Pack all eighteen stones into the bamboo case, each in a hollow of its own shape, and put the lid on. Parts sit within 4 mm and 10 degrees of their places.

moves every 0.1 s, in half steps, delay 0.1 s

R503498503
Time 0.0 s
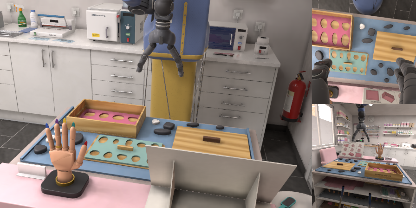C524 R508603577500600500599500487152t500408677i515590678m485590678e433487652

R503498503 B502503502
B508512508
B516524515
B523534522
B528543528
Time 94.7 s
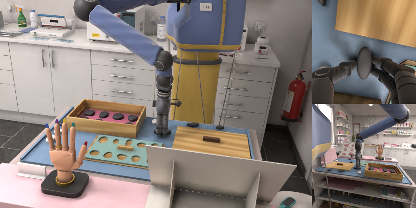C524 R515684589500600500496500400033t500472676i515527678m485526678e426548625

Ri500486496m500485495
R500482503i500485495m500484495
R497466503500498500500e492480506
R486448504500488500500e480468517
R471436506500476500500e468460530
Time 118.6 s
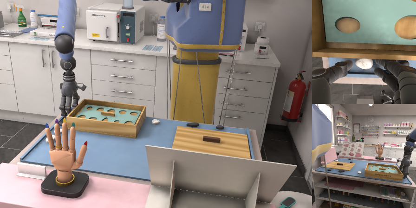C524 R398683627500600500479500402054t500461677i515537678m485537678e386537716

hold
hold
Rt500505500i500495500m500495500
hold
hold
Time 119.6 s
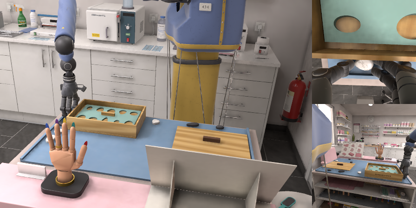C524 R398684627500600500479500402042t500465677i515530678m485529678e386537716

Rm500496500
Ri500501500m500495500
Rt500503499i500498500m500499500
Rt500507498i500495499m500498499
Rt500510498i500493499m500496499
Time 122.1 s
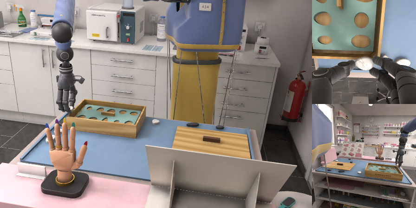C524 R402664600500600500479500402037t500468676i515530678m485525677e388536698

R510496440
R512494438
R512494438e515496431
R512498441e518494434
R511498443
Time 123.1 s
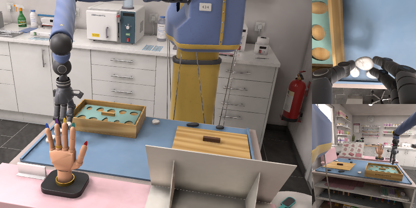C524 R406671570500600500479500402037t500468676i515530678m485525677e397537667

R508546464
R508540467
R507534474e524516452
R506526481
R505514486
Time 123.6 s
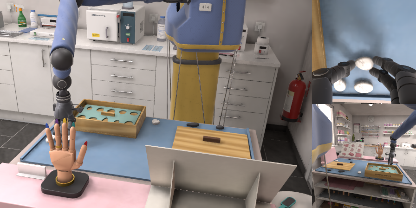C524 R407682561500600500479500402037t500468676i515530678m485525677e403540656

R502506494
R501500498
hold
hold
Rt500505499i500494499m500497500
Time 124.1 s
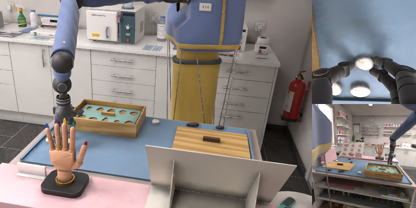C524 R407684560500600500479500402037t500468676i515530678m485524677e403541654

Rt500502500i500498500m500499500
Rt500499500i500501500m500501500
Rt500498500i500502500m500502500
Rt500497500i500503500m500504500
Rt500496500i500505500m500505500
Rt500493500i500507500m500510500
Rt500492500i500508500
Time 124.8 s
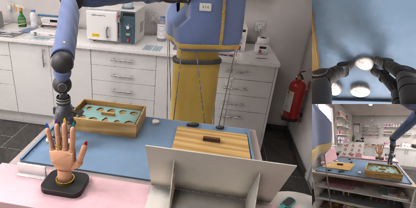C524 R407684560500600500479500402043t500465676i515532678m485528678e403541654

Rt500493500
Rt500496500i500505500m500503500
R502494501t500502500i500502500
R502486501500498500500t500504500i500498500m500499500
R503476503500494500500t500507499i500494499m500496499
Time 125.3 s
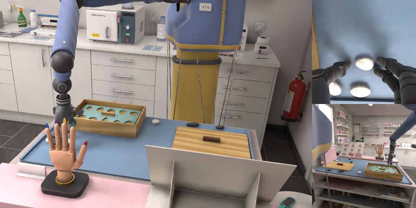C524 R407683560500600500479500402058t500458676i515540678m485537678e403541655

R502478504500486500500t500508498i500492499m500494499
R500486503500476500500t500501500i500500501m500502500
R502492501500470500500t500498501i500502501m500504501
R503492500500466500500
R502492501500464500500
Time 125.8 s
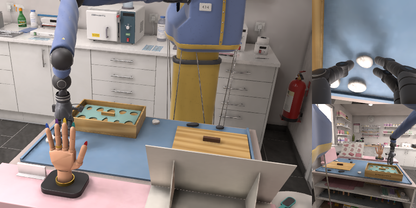C524 R407680560500600500495500400050t500463676i515536678m485535677e403540655

R502492501500464500500e508492485
R503490503500462500500
R503490503499462502500
R500492503499464502500
R502492501500464500500
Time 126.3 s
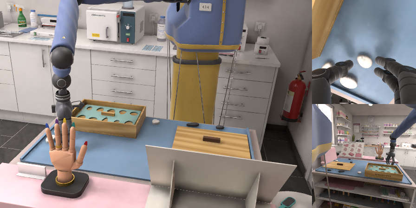C524 R407679560500600500530500405053t500462677i515537678m485537678e403537655

R502492501500462500500
R502492501500462500500
R503492503500462500500
R503492503500464500500
R502492501500464500500e509492487
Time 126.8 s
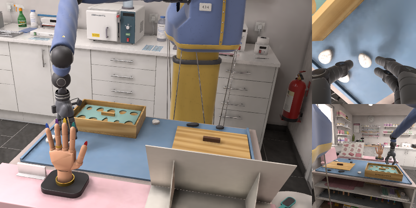C524 R407678560501600500564499423053t500462677i515537678m485537678e403536655

R502492501500462500500
R503492500499462502500
R503492500499464502500
R502492501500464500500e502516494
R502492501500464500500
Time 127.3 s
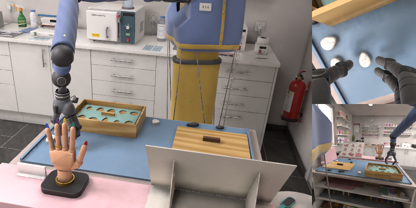C524 R407677559500600499585499447053t500462677i515537678m485537678e403534654

R500492503500466500500
R501490498500470500500
R501492498502478501500
R503492500502486501500
R502494501499494502500
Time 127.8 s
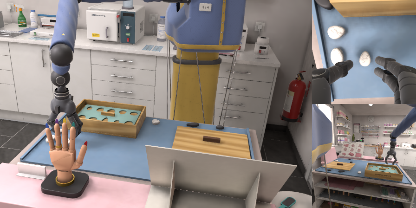C524 R407676559500600500596500474053t500462677i515537678m485537678e403535654

hold
R502496504500500500500
R503496503
Rt500504500i500496500m500496500
R504506498500502500500t500505500i500495500m500495500
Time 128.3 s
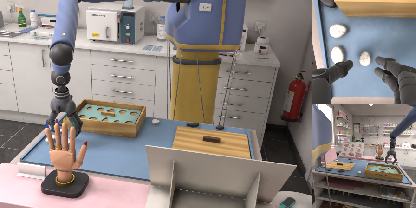C524 R407676559500600500597500477053t500462677i515537678m485537678e403534654

R504516498500506500500t500505500i500495500
R504526498500506500500t500502500i500498500m500499500
R503532500t500505499i500496499m500496499
R503526503t500501500i500499500m500499500
R502516504
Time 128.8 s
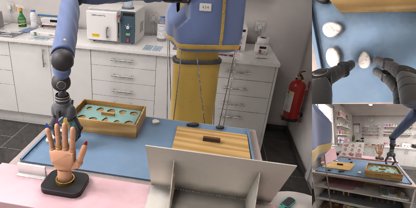C524 R407682558500600501596500473041t500468676i515531678m485532678e405538651

hold
Rt500498500
R502500501500502500500
Ri500501500
Rt500498501
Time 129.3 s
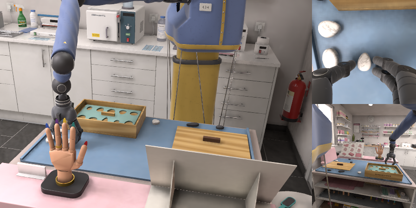C524 R407684558500600500596500473041t500468676i515531678m485531678e405538650

Rt500502501i500497501m500497501
Rt500503501i500496501m500496501
Rt500504500
Rt500506500i500494500m500494500
Rt500506499i500493499m500493499
Rt500505500
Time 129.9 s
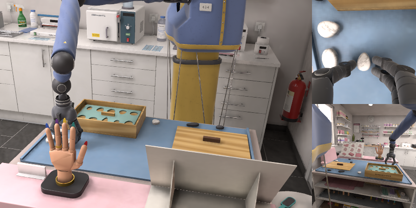C524 R408684558501600500596499473036t500471677i515529679m485529679e405538650

Rt500506500i500493500m500493500
Rt500502500i500499500m500495500
Rt500499500m500495500
Rt500506498i500495498m500497499
Rt500515495i500488496m500491496
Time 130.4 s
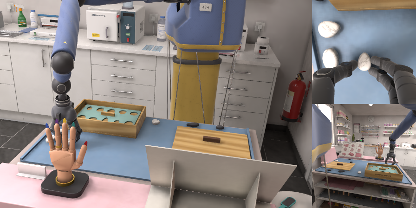C524 R407684558500600500596500473028t500473677i515525678m485522678e405538650

Rt500523491i500482494m500485494
R503498503t500525490i500481494m500483494
R505484504m500485495e503494497
R505468507e497488503
R510444519e487480521
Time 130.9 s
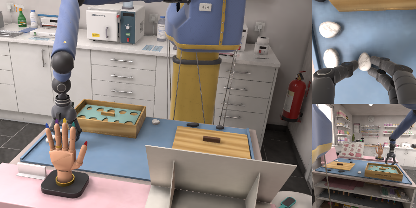C524 R407681558500600500596500473024t500476676i515524678m485520677e405536651

R515426537500498500500i500481493
R522416554
R527422572500496500500
R534438586
R539458595501496498500
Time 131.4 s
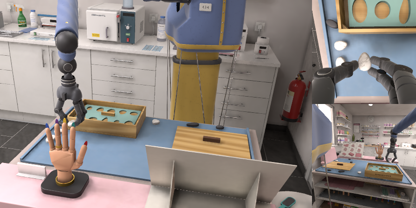C524 R412664571500600499597500475024t500476676i515524678m485520677e397531667

R542478601501496498500
R542492606503496500500
R542498606503496500500
R542500606501496498500
R542504606501496498500
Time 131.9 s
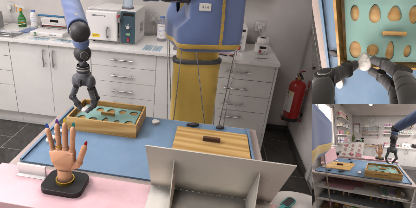C524 R424660601500600499598500478024t500476676i515524678m485520677e388535695

R542506604501496498500
R539508595501496498500
R534508586
R527506563
R517504541
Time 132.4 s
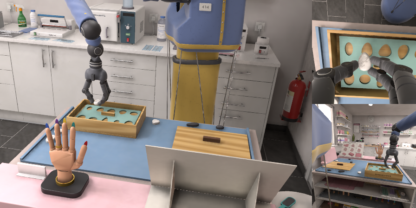C524 R434663624500600499598500481024t500476676i515524678m485520677e386537713

R508502521
hold
R503496503
hold
hold
hold
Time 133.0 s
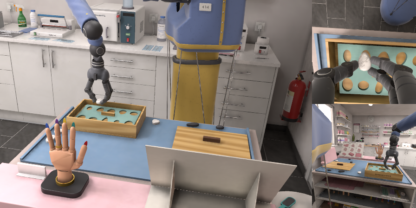C524 R434663627500600500598500481024t500476676i515524678m485520677e386537714

R504506498502504501500
R507516495502510501500
R507528495500508500500
R503536500500506500500
R500530503
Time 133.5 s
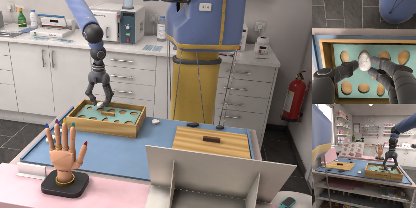C524 R435670626500600501597500475024t500476676i515524678m485520677e386537709

R502518501
R503506503
hold
hold
Rt500512496i500490497m500492497
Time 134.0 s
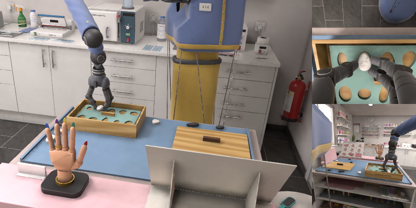C524 R435672626500600501597500475024t500476676i515524678m485520677e386537708

Rt500499500i500499500m500499500
Rt500499500i500501500m500501500
Rt500498500i500503500m500503500
Rt500497500i500504500m500504500
Rt500493500i500508500m500510500
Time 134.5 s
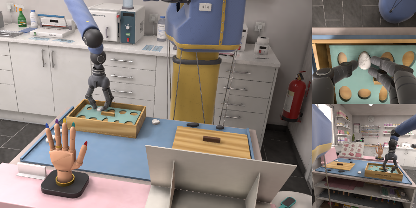C524 R435672626500600501597500475029t500473676i515526678m485523678e386537708

Rt500493500i500507500m500510500
hold
Rt500497500m500505500
hold
R503490503
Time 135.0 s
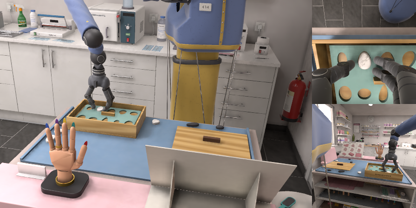C524 R435672626500600501597500475045t500466676i515533678m485533678e386537708

R503476503
R510466495
R520466483
R537476464500498500500
R556486443
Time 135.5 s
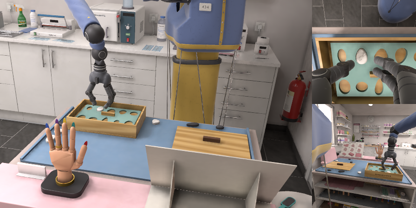C524 R438666623500600500597500475046t500465676i515533678m485533678e386537708

R569492428500496500500
R576494423500496500500
R580492421500494500500
R580490421500494500500
R580492421500494500500
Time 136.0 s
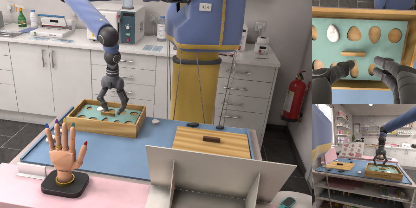C524 R459665600500600501598500480046t500465676i515533678m485533678e394536674

R580494421498492499500
R580494421498492499500
R580494421498492499500
R579494420497494500500
R579498420499494502500
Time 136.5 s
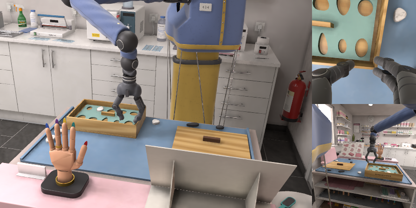C524 R479664578500600500599500486046t500465676i515533678m485533678e408537646

R580502421500492500500
R580504421498492499500
R579504420497492500500
R577506421499494502500e596436398
R580506421500494500500e601436400
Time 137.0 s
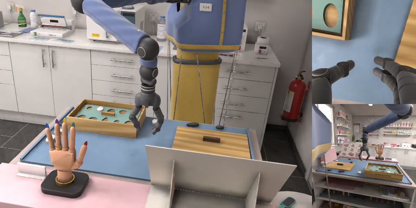C524 R500667557500600501600500493046t500465676i515533678m485534678e428536622

R582504413497492500500e599466411
R583508418497492500500e589506429
R576510423498494499500
R576508423498494499500
R577508421497492500500e597518441
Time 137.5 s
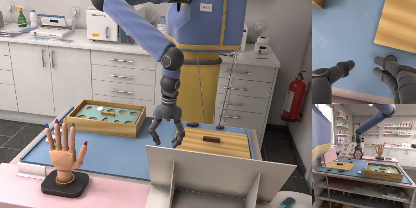C524 R521669533500600501600500499046t500465676i515533678m485534678e453534602

R580508421497492500500e604514442
R581508420497492500500
R580510421499494502500
R576510423499496502500
R573512429497496500500
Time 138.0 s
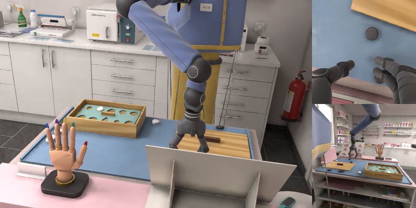C524 R542673511500600501600500506046t500465676i515533678m485534678e483538588

R568514432
R555510444
R539508465
R522502482
R508500494
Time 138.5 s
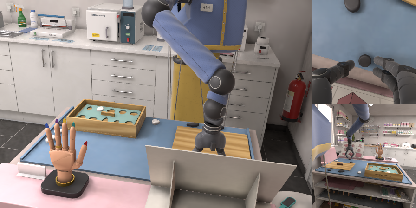C524 R554676498500600501600500507046t500465676i515533678m485534678e502544584

hold
hold
R502496504500500500500
hold
hold
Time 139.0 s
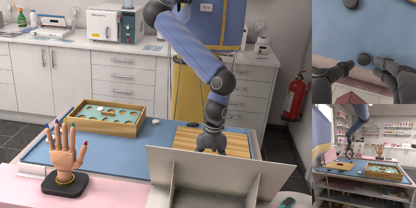C524 R555676497500600500600500507046t500465676i515533678m485534678e504544584

R499506502
R496516499e521514500
R497526500
R500530503
R502528504
